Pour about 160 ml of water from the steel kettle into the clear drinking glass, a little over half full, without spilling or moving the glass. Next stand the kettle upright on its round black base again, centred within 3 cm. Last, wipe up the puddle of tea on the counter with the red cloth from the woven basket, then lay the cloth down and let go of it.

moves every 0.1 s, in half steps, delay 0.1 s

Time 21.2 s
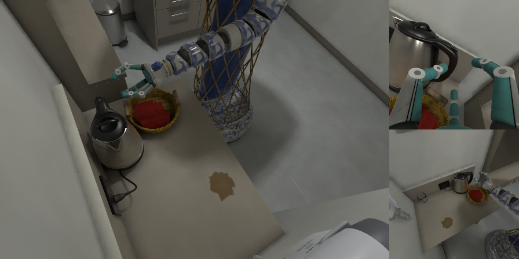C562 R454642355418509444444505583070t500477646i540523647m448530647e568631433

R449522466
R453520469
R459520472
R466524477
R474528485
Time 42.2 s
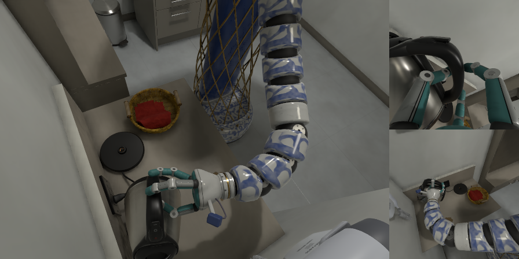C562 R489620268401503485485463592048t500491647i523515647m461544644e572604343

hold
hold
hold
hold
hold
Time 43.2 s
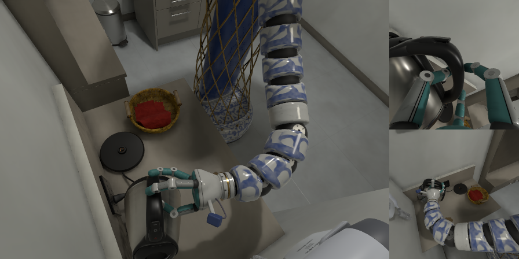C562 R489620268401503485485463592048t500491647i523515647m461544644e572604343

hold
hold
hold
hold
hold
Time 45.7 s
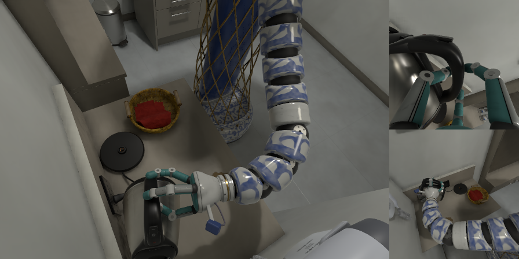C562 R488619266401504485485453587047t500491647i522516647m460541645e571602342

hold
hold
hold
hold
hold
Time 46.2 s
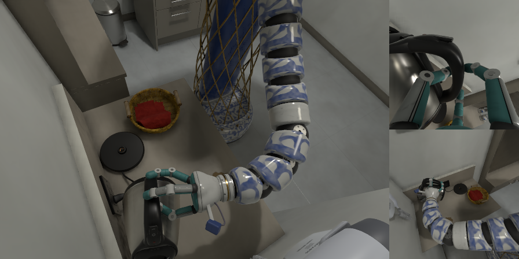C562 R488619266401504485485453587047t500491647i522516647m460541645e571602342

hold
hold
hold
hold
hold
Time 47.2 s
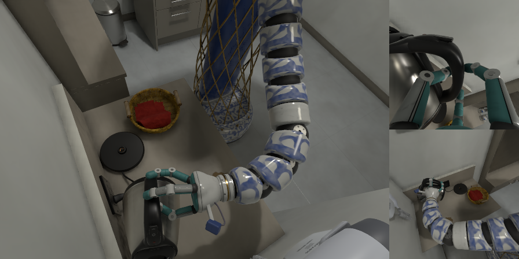C562 R488619266401504485485453587047t500491647i522516647m460541645e571602342

hold
hold
hold
hold
hold
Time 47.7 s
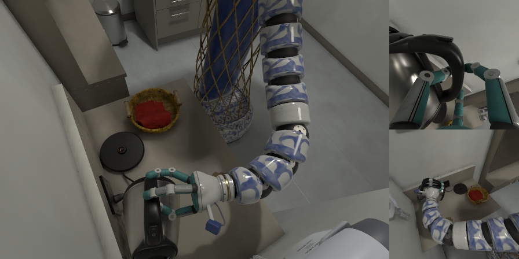C562 R488619266401504485485453587047t500491647i522516647m460541645e571602342

hold
hold
hold
hold
hold
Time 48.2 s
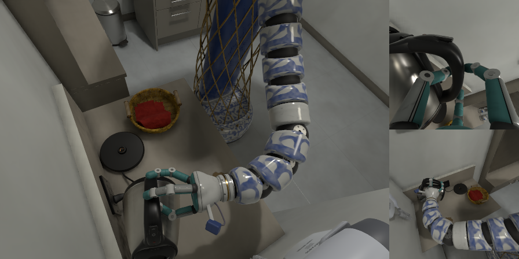C562 R488619266401504485485453587047t500491647i522516647m460541645e571602342

hold
hold
hold
hold
hold
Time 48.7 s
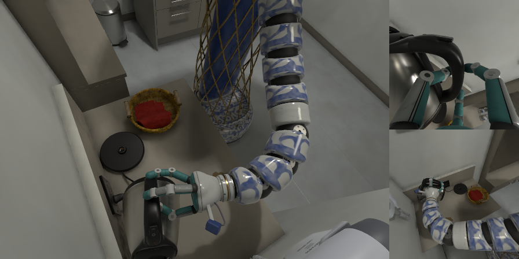C562 R488619266401504485485453587047t500491647i522516647m460541645e571602342

hold
hold
hold
hold
hold
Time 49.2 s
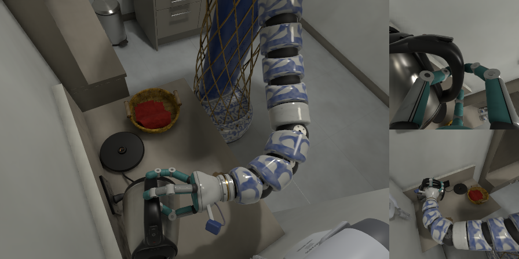C562 R488619266401504485485453587047t500491647i522516647m460541645e571602342

hold
hold
hold
hold
hold
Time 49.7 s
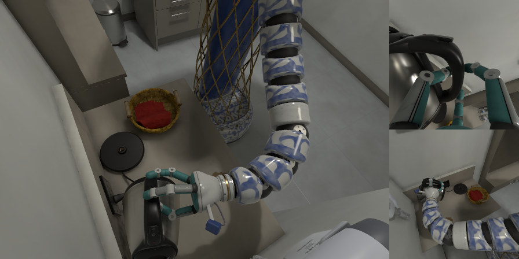C562 R488619266401504485485453587047t500491647i522516647m460541645e571602342

hold
hold
R500492502500500502500
R500490502504500503500
R500490502506500501500
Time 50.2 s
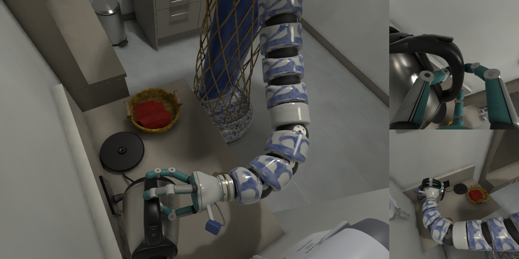C562 R488619266401503485485453587047t500491647i522516647m460540645e571602342

R500490502506500501500
R500490502506500501500
R500490502506498503500
hold
R499492504
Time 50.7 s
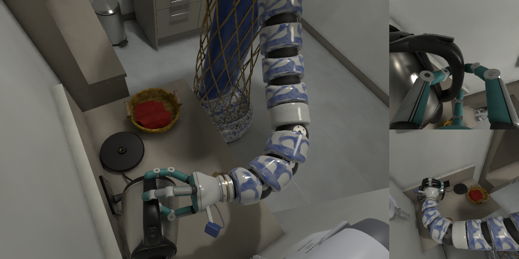C562 R487618266401503485485448584046t500491647i522516647m460539646e571602341

R499492504500500500500
hold
hold
hold
hold
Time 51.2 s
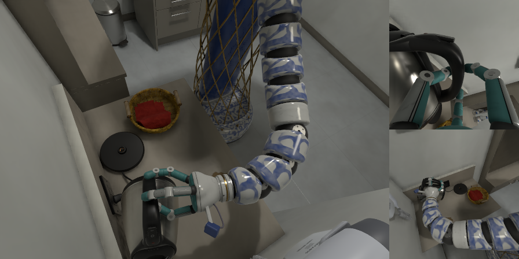C562 R487618266401504484485447583046t500491647i522516647m460539646e571602342

hold
hold
hold
hold
hold
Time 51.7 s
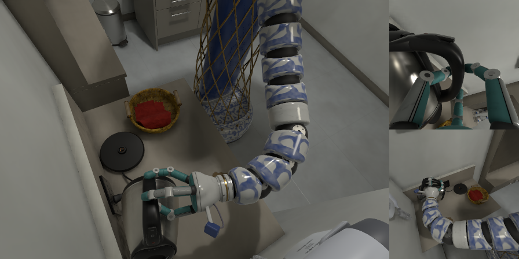C562 R487618266401504484485447583046t500491647i522516647m460539646e571602342

hold
hold
hold
hold
hold
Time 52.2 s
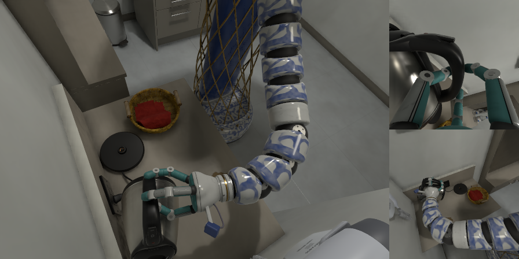C562 R487618266401504484485447583046t500491647i522516647m460539646e571602342

hold
hold
hold
hold
hold
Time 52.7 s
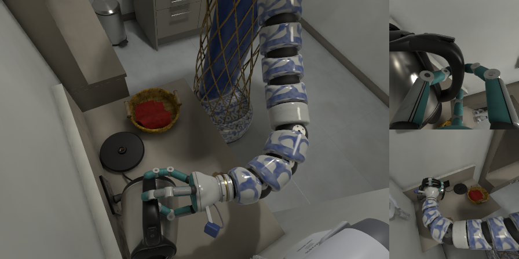C562 R487618266401504484485447583046t500491647i522516647m460539646e570602342

hold
hold
hold
hold
hold
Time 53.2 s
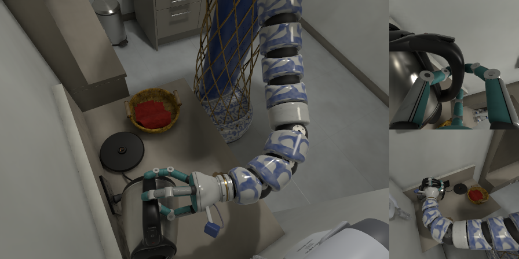C562 R487618266401504484485447583046t500491647i522516647m460539646e570602342

hold
hold
hold
hold
hold
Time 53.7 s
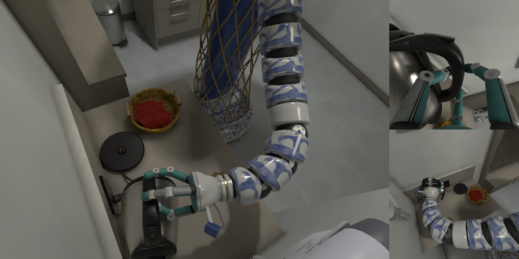C562 R487618266401504484485447583046t500491647i522516647m460539646e571602342

hold
hold
hold
hold
hold
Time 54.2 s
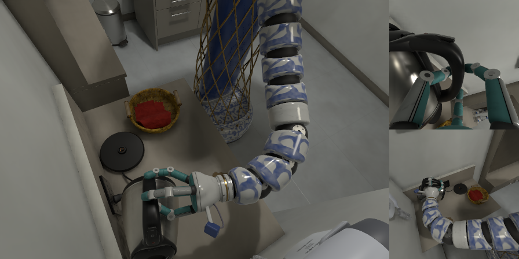C562 R487618266401504484485447583046t500491647i522516647m460539646e570602342

hold
hold
hold
hold
hold
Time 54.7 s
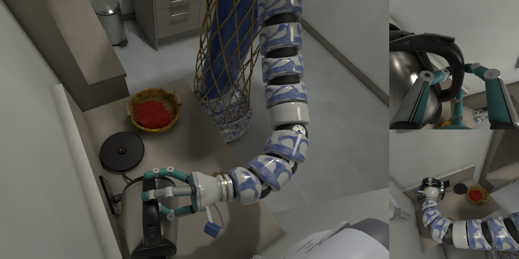C562 R487618266401504484485447583046t500491647i522516647m460539646e570602342

hold
hold
hold
hold
hold
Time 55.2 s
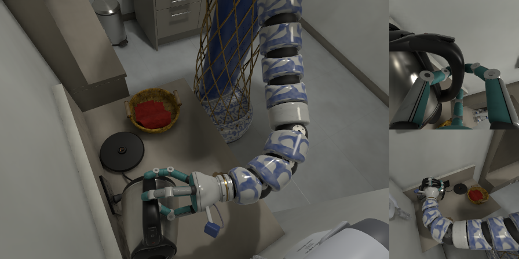C562 R487618266401504484485447583046t500491647i522516647m460539646e571602342

hold
hold
hold
hold
hold
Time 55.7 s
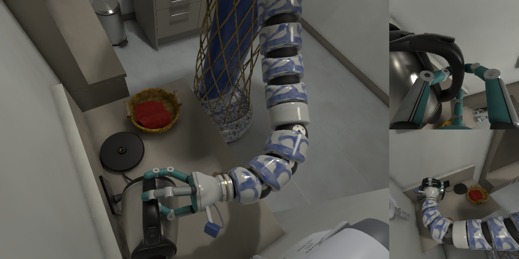C562 R487618266401504484485447583046t500491647i522516647m460539646e571602342

hold
R501494504496500501500
R500496508492500500500
R498498512486498499500
R495500517480498496500
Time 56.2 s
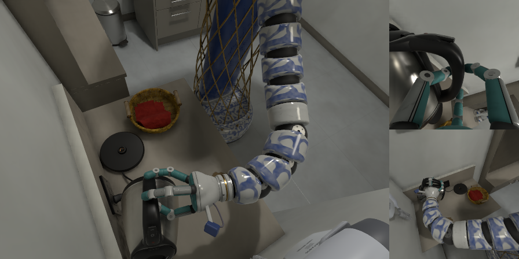C562 R487619266401503484485448584046t500491647i522516647m460539646e571602342

R492504521474498495500
R489508524470498496500
R489510526468496496500
R490508529466496496500
R491500535464496495500
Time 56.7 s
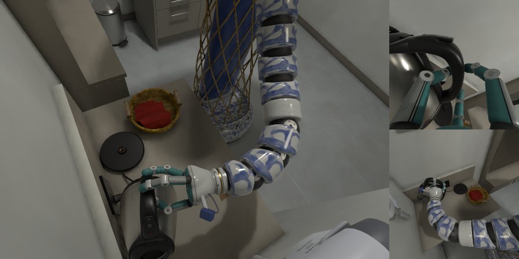C562 R485622270402504482482465592046t500491647i522516647m461541645e570606347

R493494539465496493500
R494490552463496493500
R497484560463494491500
R496474566461494491500
R497476571461494491500
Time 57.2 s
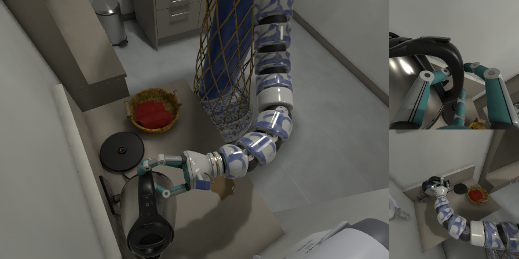C562 R483621279403505477477489597046t500491647i523515647m464544645e571612358

R494474572459494490500m503483501
R490480575459492490500
R481488580461490491500i495497498e493530588
R469494590463490491500e486532595
R456500593463488489500t500515492e479530598
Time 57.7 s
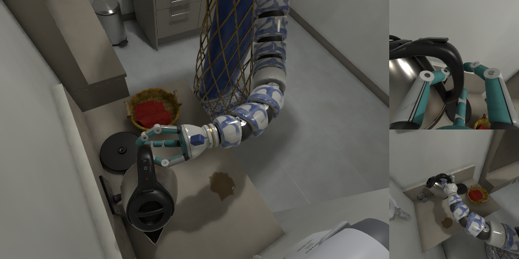C562 R481619294405506470471515595046t500490647i524514647m467545644e574618376

R449508596466488487500e479528600
R443512595468486488500e476526597
R443516597469486490500
R441516597471486490500
R442520593472486489500
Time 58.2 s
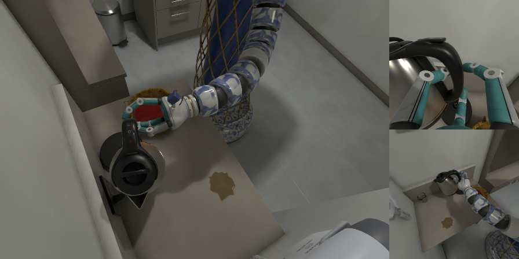C562 R470622313409507459464535586046t500489648i523514646m468545644e570623396

R442524589472486489500
R444526583472486489500
R447534577474488489500
R448534570476488489500
R452538562478488490500
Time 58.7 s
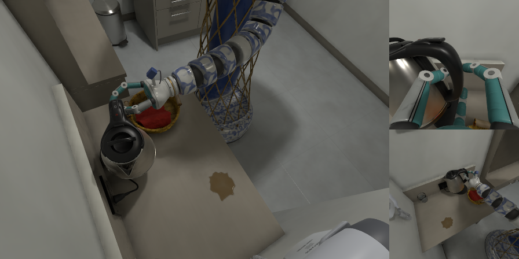C562 R458629330414508449459550576045t500489648i522514646m469545644e566627412

R452542560480488488500
R453544556480490488500m498482502
R455544555480490488500
R460540547481492490500
R468534541483494491500
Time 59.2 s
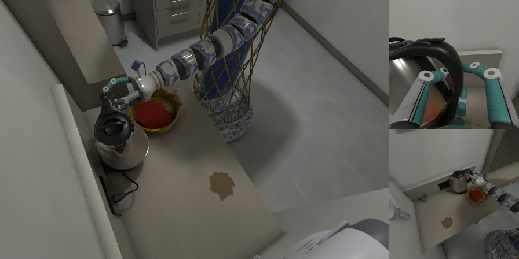C562 R447640341419508442457560568045t500489648i522514646m469545644e555632426

R478524528485496491500
R486514520487496492500
hold
R497496506
hold
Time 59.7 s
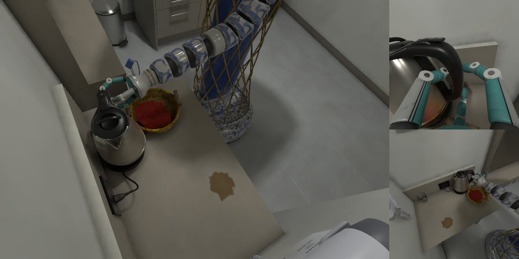C562 R443645346421508439457564564045t500489648i522514646m469545644e551634430

R502494502491500496500
R502494502489500496500
hold
R502492502489500496500
R502492502489500496500
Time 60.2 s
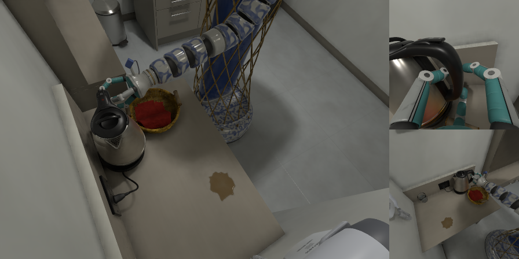C562 R443645346421508439457564563045t500489648i522514646m469545644e552634430

hold
hold
R502494502491500496500
R500496502
R498500500
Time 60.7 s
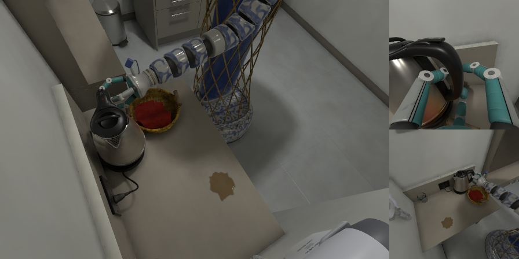C562 R443645346421507439457565562045t500489648i522514646m469545644e552634429

R493506497
R489514494
R487516492
R491518494
R494516497
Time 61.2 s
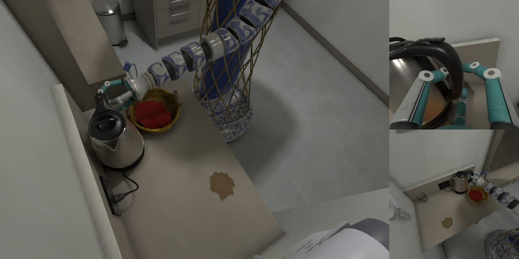C562 R441648344421507439457566562045t500489648i522514646m469545644e552634424

R498514500
R500510500493500497500
R504510503496500499500
R506508503501498504500
R507508505505498507500m496483502
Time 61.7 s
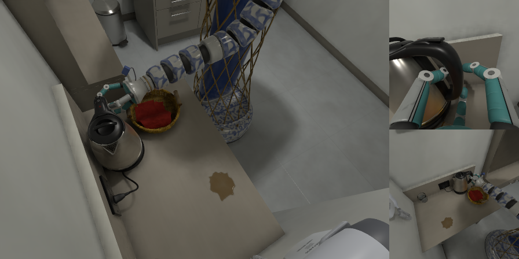C562 R440651344421508439457564563045t500488648i522514646m470544644e552634420

R506506509510498512500
R506506511513498515500
R506506511515498515500t500514493i497495499m499482501
R504504509516496513500
R505504507512496510500
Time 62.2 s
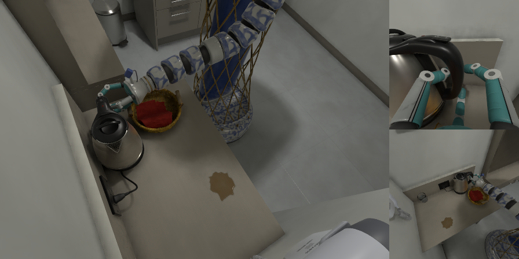C562 R440652344421507438451553569045t500491647i521517646m464542645e553634419

R505502505509498508500
Rt500512494m505486500
R504500503501500504500t500511495m506486500
Rt500511496m507485500
Rt500510496
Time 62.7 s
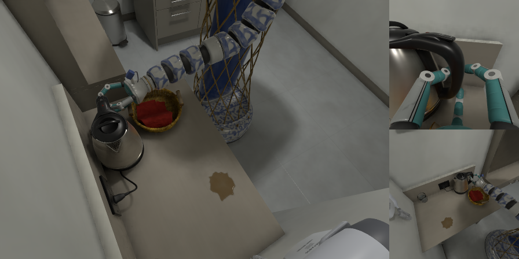C562 R440652345422508438448546572045t500491647i521517646m462539646e554634419

Ri497492498m507485500
Rt500510496m507485500
Rt500496499i510506500m498501500
Rt500492499i510507501m496503500
Ri511508501m494504500
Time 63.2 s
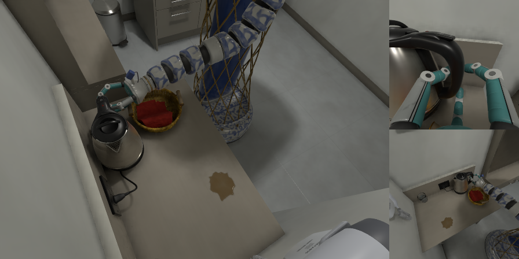C562 R440652345422508438448546572048t500489648i525518647m462539646e554634419

R504502503506500503500t500492498i511507500m495501499
Rt500488500i510506499m498496499
Rt500491501i507504499m500492499
Ri503501500m502490500
Ri501500500m503489500
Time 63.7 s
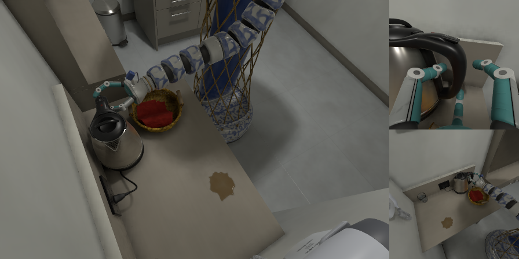C562 R440653345422509438447543573071t500474647i539528647m459540645e553634419

Rm504489500
Rm506491501
Rm507494501
Rm506498502
Rm505502502
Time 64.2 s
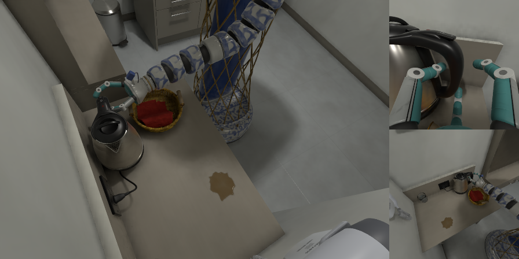C562 R440653345422509438447543573068t500474648i539527647m462535646e553634420

Rm502505501
Rm500505499
Rm496504498
Rt500501500i501499500m493497499
Ri502498500m492491500e502498490
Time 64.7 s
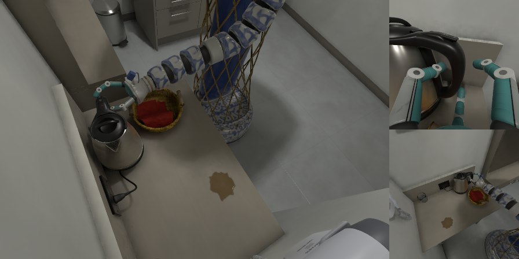C562 R441653345422508438447543573071t500474648i539527647m463542646e554634419

Rm492490499e505496483
R504498501502498502500i501499500m493490498
R504496501503498505500m493490498
R506494503508496510500m494490500
R505488507513494515500m495489501
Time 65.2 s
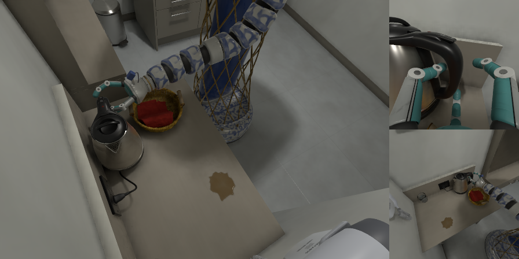C562 R440653345422508438446541573070t500474648i541526647m455533645e554634417

R506482509519492520500m499490503
R510476512520488522500m503492504
R519470518516482523500m507499504
R535464529508474520500m514504502
R549464534503466515500m516505499
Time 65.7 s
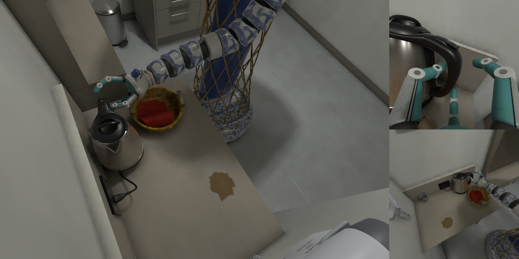C562 R443648347427505432435523572069t500474648i541526647m453528649e554634423

R551472532508462514500m507505498
R547482523515460515500t500501499i501499500m495499498
R536492513523464519500m490496499
R531498506528466522500m491495499
R526502501530468522500m494497499
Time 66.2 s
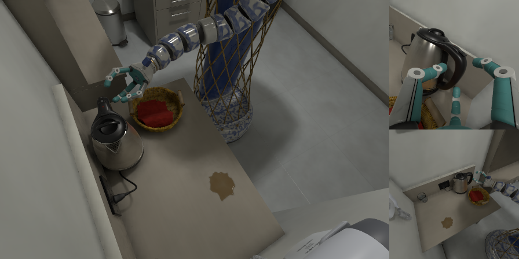C562 R452644351446506416416508554067t500475647i541525647m457530647e549634442

R524504501532468522500i501500500
R524504501534470523500
R524504501534470523500
R525502499532470522500
R525500499535470521500e445464532
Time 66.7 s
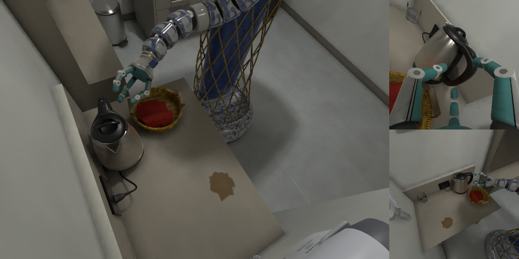C562 R458645351464520409407483533069t500476647i542524647m453527646e539629454

R527500499537472519500e453462522
R530500504540476516500e468466508
R531502508543480508500e481470492
R530502514546488503500e482468488
R530502516549494497500e480462488
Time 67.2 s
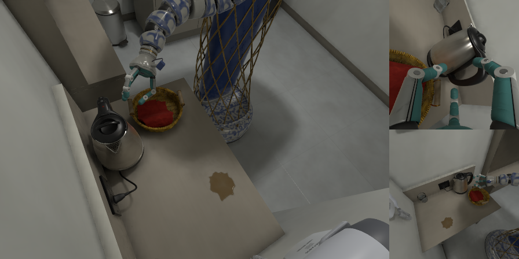C562 R464646351477542412406466509069t500476647i542524647m453527646e531622458

R531504520550500493500
R531500520549504491500
R529502520547508489500
R529500520547508489500
R527502519547508489500e459462460
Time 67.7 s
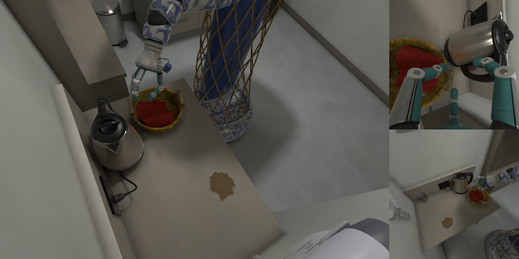C562 R470648356479571433405470499069t500476647i542524647m453527646e528614454

R527498517545508490500e457464457
R522500514538508491500e461470458
R518498512528506491500
R513498507518504493500
hold
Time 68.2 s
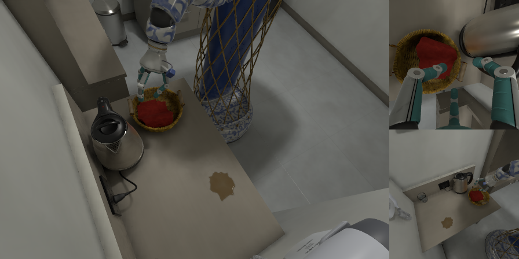C562 R475649360481587455403477497069t500476647i542524647m453527646e521608446

R506498503504500499500
R502498500
hold
hold
hold
